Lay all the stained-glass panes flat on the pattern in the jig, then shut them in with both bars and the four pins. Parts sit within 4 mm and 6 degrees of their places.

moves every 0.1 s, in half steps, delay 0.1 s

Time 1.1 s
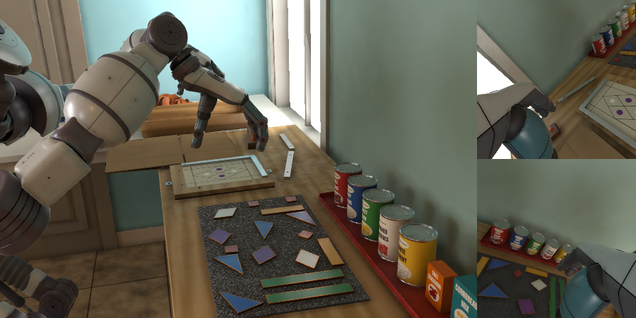C521 R489588514501600500599499483119t521486652i530630654m506630655e394594448 L461599691501600500401501517119t521513652i530370654m506370654e361611752

hold
B500500505
B500500516
B500500533
B500500548
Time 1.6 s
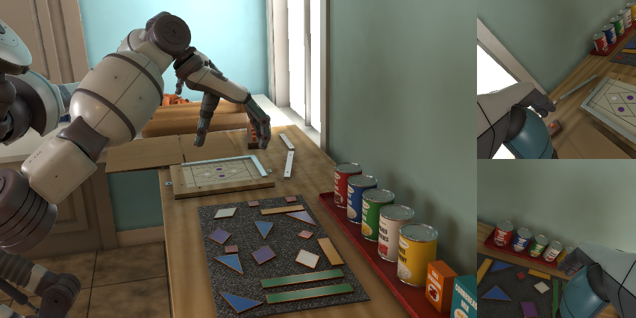C521 R493588523501600500599499488119t521486652i530630654m506630655e400594452 L457599698501600500401501512119t521513652i530370654m506370654e353610755

B500500560
B500500568
B500500571
B500500570
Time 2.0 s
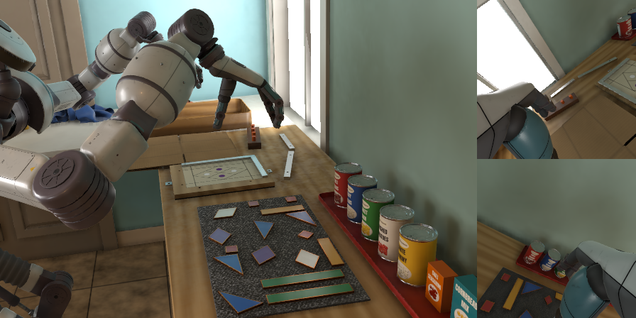C521 R502588562501600500600499507119t521486652i530630654m506630655e425594475 L433599727501600500400501493119t521513652i530370654m506370654e321611763

B500500564
B500500555
B500500542
B500500527
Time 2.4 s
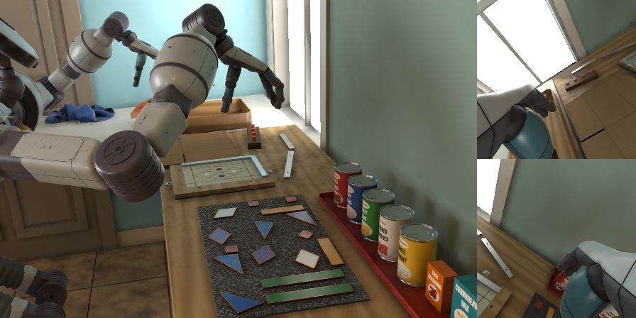C521 R504588597501600500597499523119t521486652i530630654m506630655e442594498 L408599748501600500403501477119t521514652i530370654m506370654e292611765

hold
hold
hold
hold
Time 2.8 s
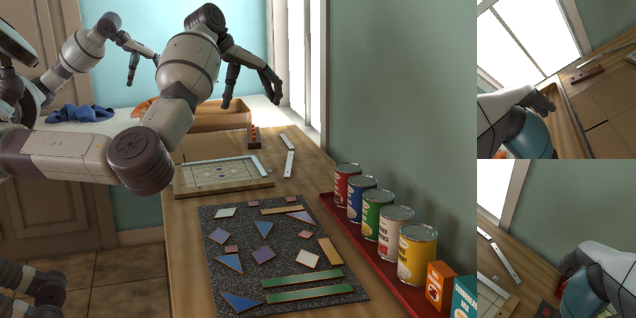C521 R504588600501600500597499525119t521486652i530630654m506630655e444594500 L406599750501600500403501475119t521514652i530370654m506370654e289611765

hold
hold
Li499500500m500502500
Li497500500m500524498
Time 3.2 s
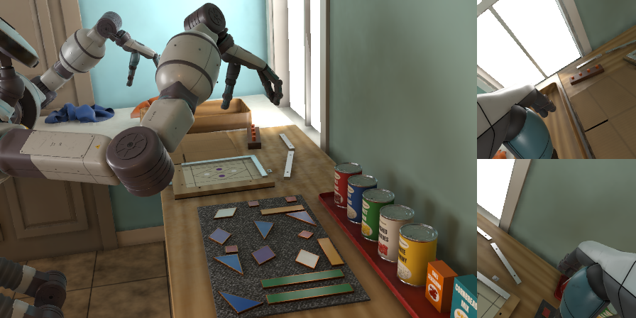C521 R503588600501600500597499525119t521486652i530630654m506630655e444594500 L406599750501600500403501475119t521514652i530370654m506370654e289611765

Li494500500m500554482
Li493500499m502567454
Lm503550448
Lm502523462
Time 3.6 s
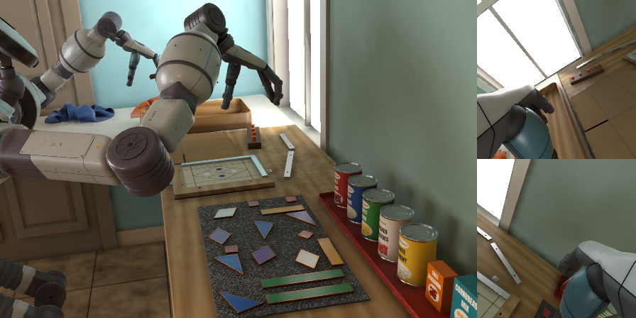C521 R503588600501600500597499525119t521486652i530630654m506630655e444594500 L406599750501600500403501475087t521514652i523373654m507440614e289611765

Lm501506484
Lm500502492
Lm500500494
hold
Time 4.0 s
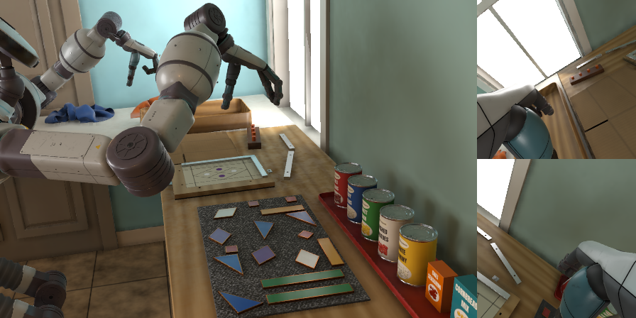C521 R504588600501600500597499525119t521486652i530630654m506630655e444594500 L406599750501600500403501475083t521514652i522375654m508446595e289611765

hold
L501500499
L503498497
L504498496e504498501
L506498494e507502501
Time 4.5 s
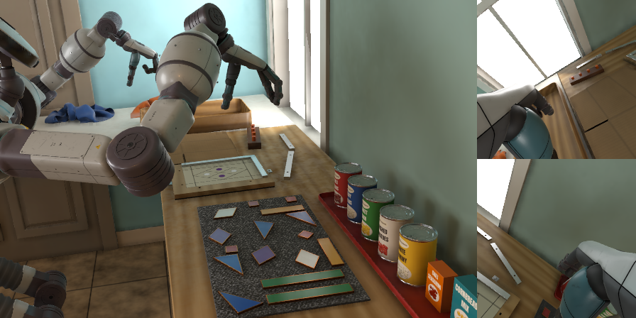C521 R504588600501600500597499525119t521486652i530630654m506630655e444594500 L406599750501600500403501475083t521514652i522375654m508445593e289610765

L507498493499500499500e508500500
L507496493e504496501
L509496492e510496501
L510496490499502499500e510494501
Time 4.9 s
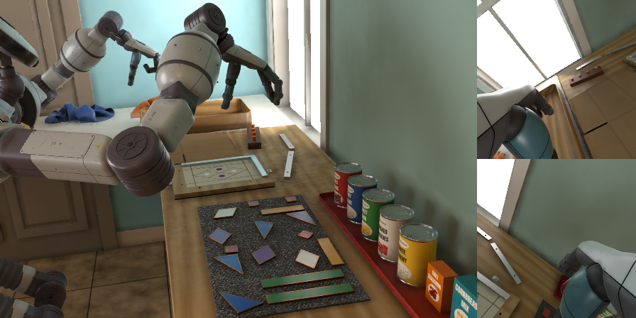C521 R503588600501600500597499525119t521486652i530630654m506630655e444594500 L407599748501600500403501475083t521514652i522375654m508445593e290609765

L510494490e507492501
L509496489497500500500e506494503
L511494489e511494503
L513494487499500499500e508494503
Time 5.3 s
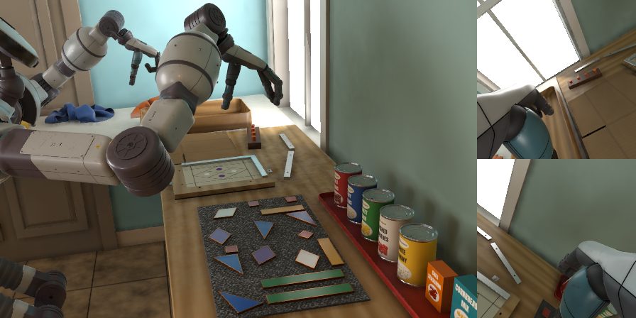C521 R503588600501600500597499525119t521486652i530630654m506630655e444594500 L409597746502600499403501475083t521514652i522375654m508445593e292607766

L513494487e510488501
L510494487499500499500e510492501
L510492487e510488501
L510494487497500500500e506488503
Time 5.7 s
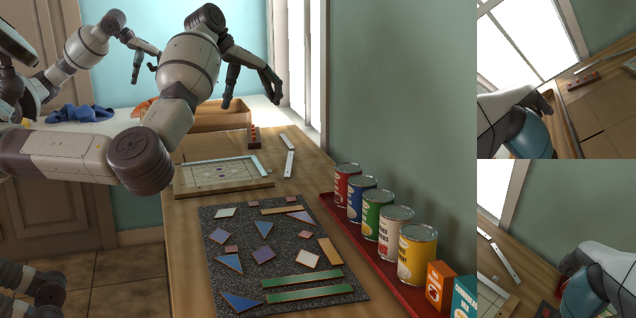C521 R503588600501600500597499525119t521486652i530630654m506630655e444594500 L412596743502600498403502475083t521514652i522375654m508445593e294605766

L510490487e506484503
L510492487499498499500e510488501
L511490489497498497500e504486501
L510492487e504484501
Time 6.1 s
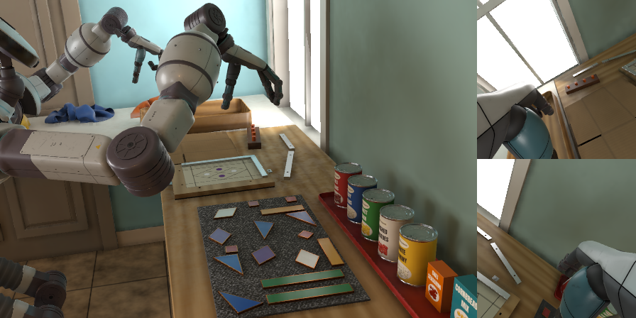C521 R504588600501600500597499525119t521486652i530630654m506630655e444594500 L414594740503600497403502475083t521514652i522375654m508445593e296602767

L509492489499498499500e504482501
L509492489499498499500e501482501
L509492492499498499500e499482501
L506492492497496500500e501484501
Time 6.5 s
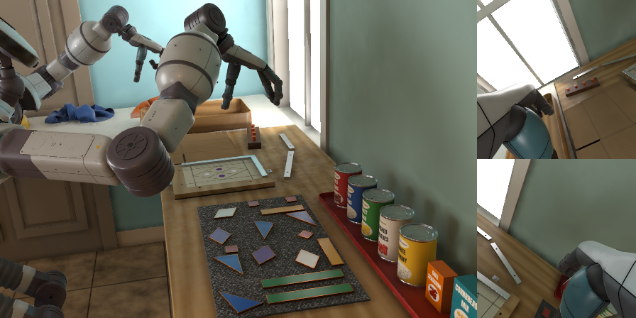C521 R504588600501600500597499525119t521486652i530630654m506630655e444594500 L416593738504600495404502474083t521514652i522375654m508445593e297599767

L504492493497496500500e499482501
L504492493e496482501
L504492493497498497500e494484500
L504494493496496499500e500486500
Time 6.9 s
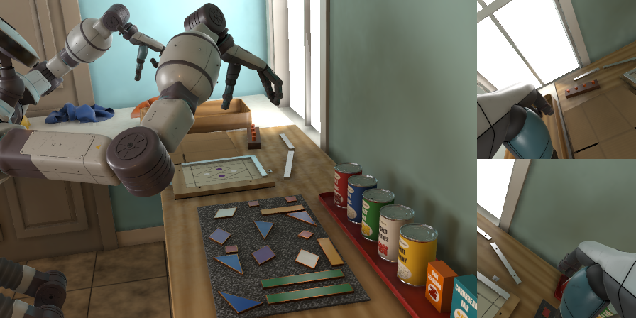C521 R504588600501600500597499525119t521486652i530630654m506630655e444594500 L417591736504600494404502471083t521514652i522375654m508445593e297595767

L504494496497496500500e499484501
L503494497499496499500e497484500
L501494499499496499500e493486501
L500496497496496499500e494488500
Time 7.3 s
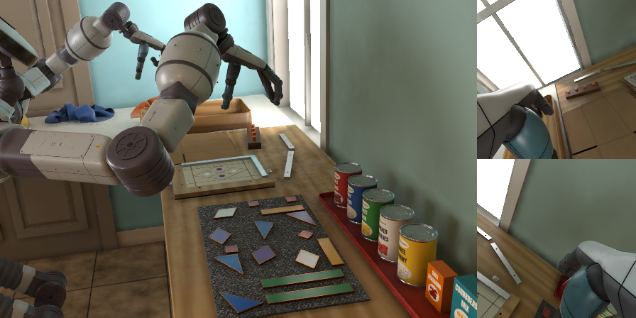C521 R504588600501600500597499525119t521486652i530630654m506630655e444594500 L418590735505600492405502468083t521514652i522375654m508445593e296592767

L501494499496496499500e496488501
L500496500497496500500e496490501
L500496500497496500500e494490500
Re500498500 L499498499497496500500e492490500
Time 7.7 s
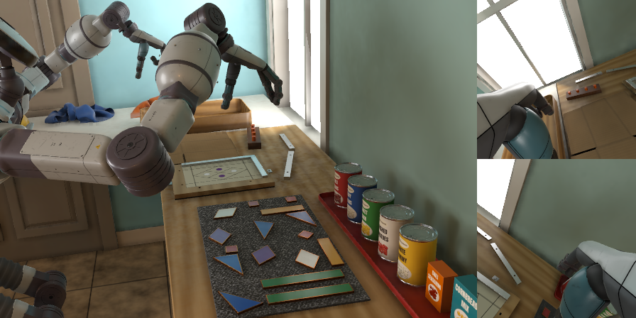C521 R503588600501600500597499525119t521486652i530630654m506630655e444594500 L418589735505599490406501466083t521514652i522375654m508445593e295590767

L499498499499496499500e493492501
L499496501497496497500e494496500
Re501498501 L499498501496496499500e493492499
L499500501497496500500e493492499
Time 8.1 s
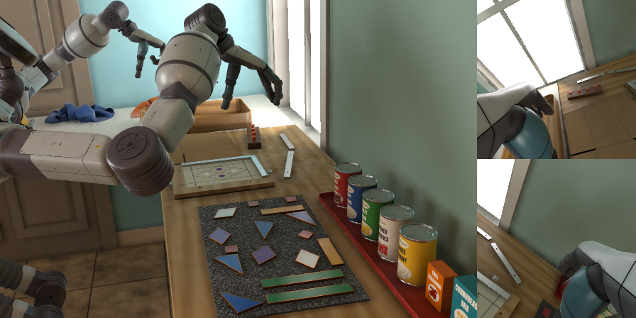C521 R504588600501600500597499525119t521486652i530630654m506630655e444593500 L418588735507599488407502463083t521514652i522375654m508445593e294588767

L499496501499496499500e496496499
L500498500499496499500e497496497
L499498501497496500500e497496497
Le496496499
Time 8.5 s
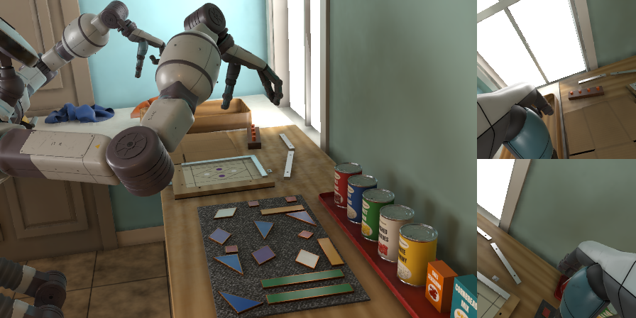C521 R503588600501600500597499525119t521486652i530630654m506630655e444593500 L418588735507599487408502460083t521514652i522375654m508445593e293587766

L500500503499498499500
L499500501499498499500
hold
hold
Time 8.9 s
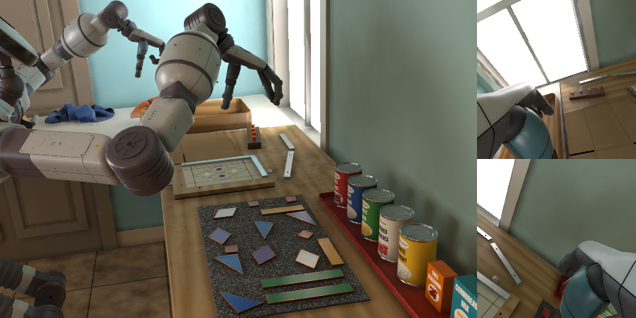C521 R503588600501600500597499525119t521486652i530630654m506630655e444593500 L417588735508599485409501459083t521514652i522375654m508445593e292587766

L500500500499498501500
hold
hold
hold
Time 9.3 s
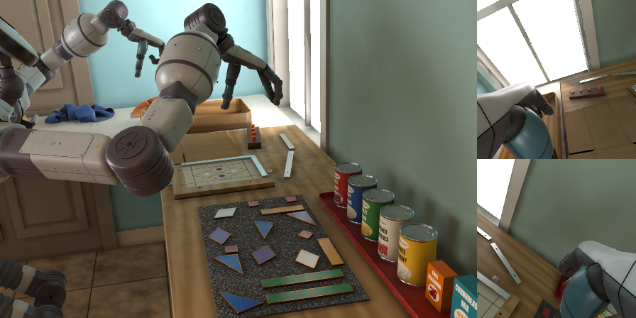C521 R504588600501600500597499525119t521486652i530630654m506630655e444593500 L417588735508599485409500458083t521514652i522375654m508445593e292587766

hold
Ri498500500m500490500
Ri496500500m500463493
Ri493500499m501435468
Ri494500499m502438449
Rm503463448
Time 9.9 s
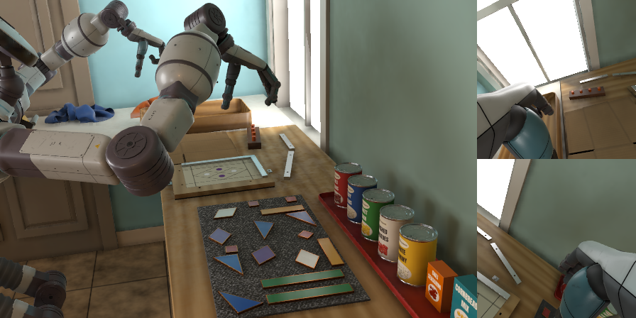C521 R504588600501600500597499525097t521486652i525629653m505578637e444593500 L417588735508599485409500458083t521514652i522375654m508445593e292587766

Rm502487468
Ri499500500
Rm500499496
hold
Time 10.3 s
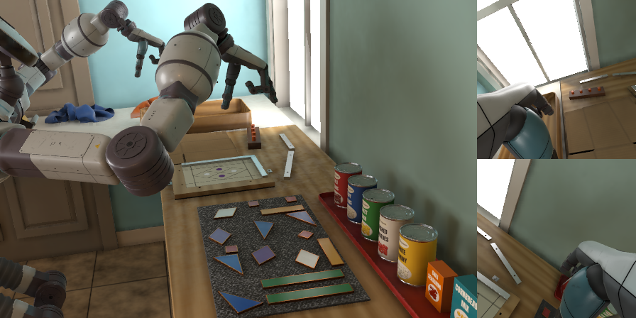C521 R504588600501600500597499525085t521486652i522629653m508554594e444593500 L417588735508599485409500458083t521514652i522375654m508445593e292587766

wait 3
R499500501
R499502504503500500500
R497504511507498501500e499500496
R496504516508498503500e499496496
R494504520511498503500e497496494
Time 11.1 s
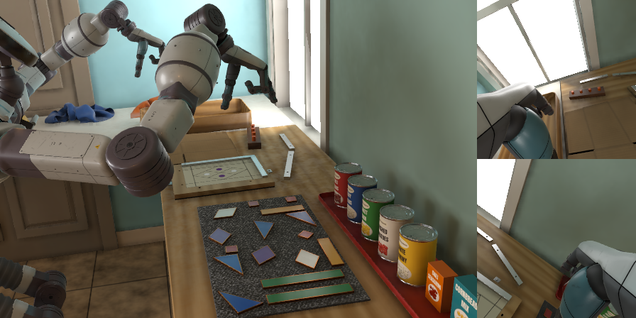C521 R503589602500600503597499526085t521486652i522629653m508554593e443593499 L417588735508599485409500458083t521514652i522375654m508445593e292587766

R493506524514498503500e497498494
R491508528517498506500e496498490
R487508532521498507500e496498490
R484506538523498509500e494498486
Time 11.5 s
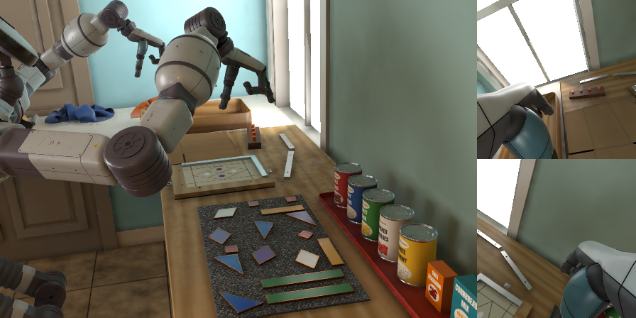C521 R501590608497599514596499527085t521486652i522629653m508554593e443593498 L417588735508599485409500458083t521514652i522375654m508445593e292587766

R481508541525498511500e493498484
R479506544528498511500e493498484
R474504545531498514500e490500479
R472502545535498519500e490500479
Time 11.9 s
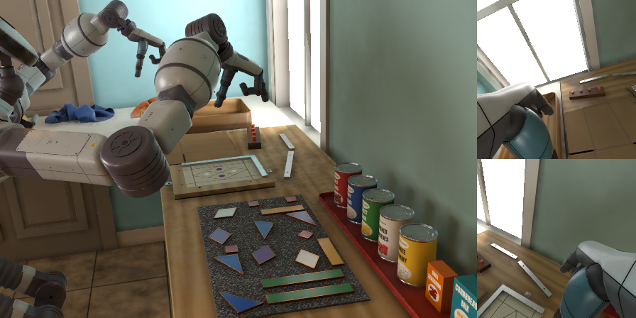C521 R497591618489594531596502529085t521486652i522629653m508554593e441592495 L417588735508599485409500458083t521514652i522375654m508445593e292587766

R470496547538500521500e490498479
R469494545539502526500e490502479
R467488544541504527500e489500477
R467482544544506530500e487498476
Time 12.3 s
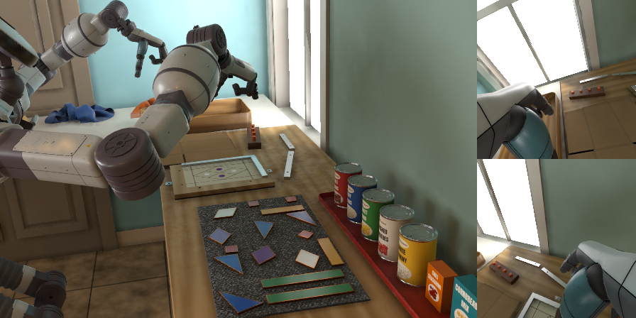C521 R489590629474580555595510530085t521486652i522629653m508554593e439591491 L417588735508599485409500458083t521514652i522375654m508445593e292587766

R466478539547506536500e486496474 L500500500
R472474534548508540500e486498474
R479468527549510544500e486502474
R484464521549512547500e485498473
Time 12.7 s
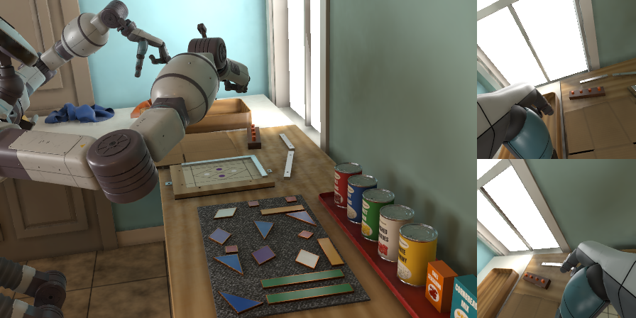C521 R482584638461549578592525531085t521486652i522629653m508554593e437591486 L417588735508599485409500458083t521514652i522375654m508445593e292587766

R491458511551514551500e483498472
R500454503551516554500e482496470
R513454493552518558500e482502470
R526450483553520562500e480500469
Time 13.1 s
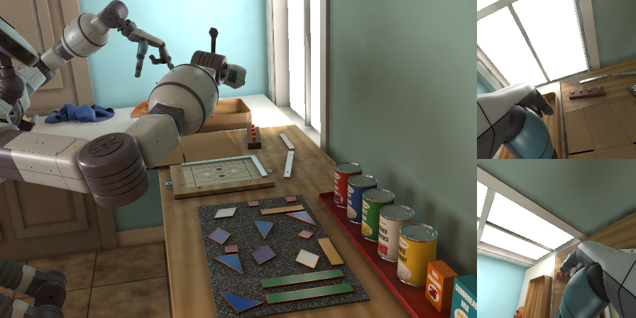C521 R481572641460502592582546534085t521486652i522629653m508554593e433590480 L417588735508599485409500458083t521514652i522375654m508445593e292587766

R540450469558522570500e480498472
R553446454562524577500e479496470
R562448438562524585500e478496469
R567448428563522589500
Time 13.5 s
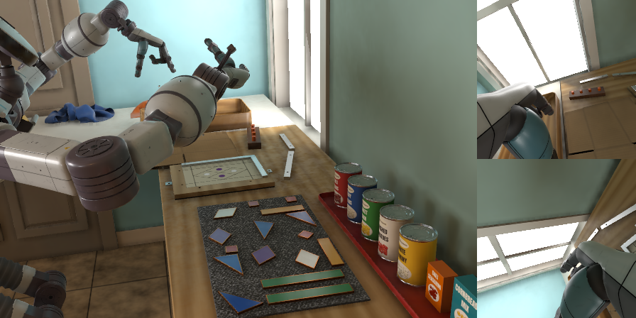C521 R491559633489449585558567547085t521486652i522629653m508554593e429589474 L417588735508599485409500458083t521514652i522375654m508445593e292587766

R568450421563518589500
R565458421563514589500
R561466422563510589500
R553474425565508588500
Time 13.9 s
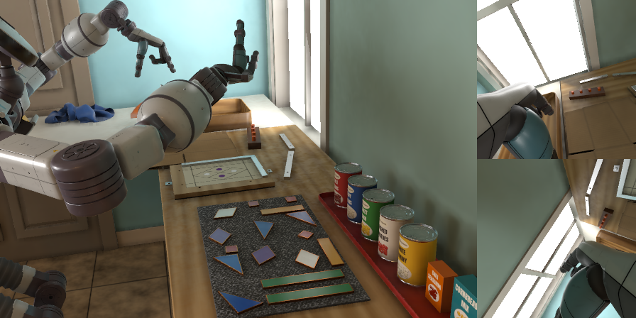C521 R508548615541426553519564574085t521486652i522629653m508554593e425588468 L417588735508599485409500458083t521514652i522375654m508445593e292587766

R546486427565506585500e480488477
R538496431565506582500e482490479
R534506435565504582500e483488483
R527516439566504581500e483492483
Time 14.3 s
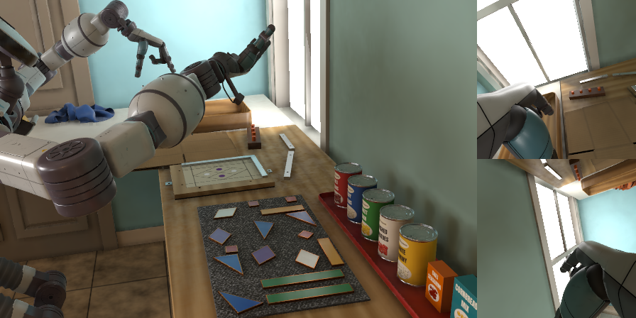C521 R519547598584449519493525597085t521486652i521629653m508554593e421586464 L417588735508599485409500458083t521514652i522375654m508445593e292587766

R520520444565506577500e483492483
R513532448563508575500e485496484
R510528451561510572500e485492484
R507534456558512570500e486490486
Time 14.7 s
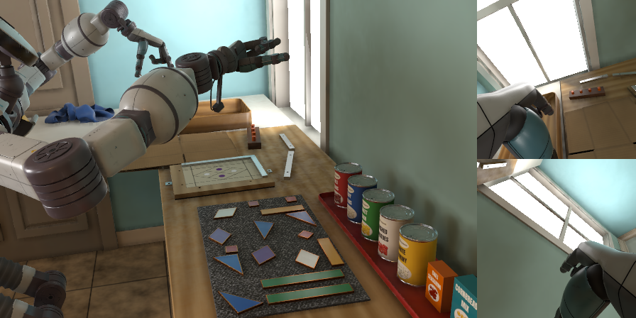C521 R524554585600499502498474596085t521486652i521629653m508554593e417584460 L417588735508599485409500458083t521514652i522375654m508445593e292587766

R506536458555516567500e489492489
R506540458551520565500e492492491
R506542458545522562500e494494494
R504540459541524558500e497490497
